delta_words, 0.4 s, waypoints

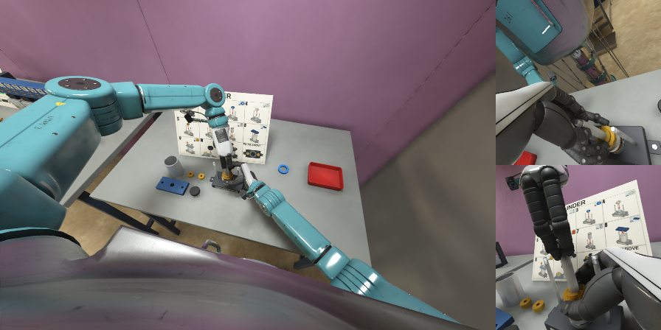R -80 556 353, -84 50 23, 15 -19 97, 35, tips 16 20 124, 21 68 125, 4 73 126. L -81 481 355, 1 100 0, -39 0 92, 7, tips 16 -35 124, 24 -58 125, 6 -56 125. Base. Head 14 54. Camera 634, 0 81 58, 100 0 0

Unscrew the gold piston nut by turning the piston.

R right 1 tipaway 0 close 18t499514497i500494499m500492498 L up 2 cw 48 tipleft 1 close 7t498486495i498506498m500507497 B500500500
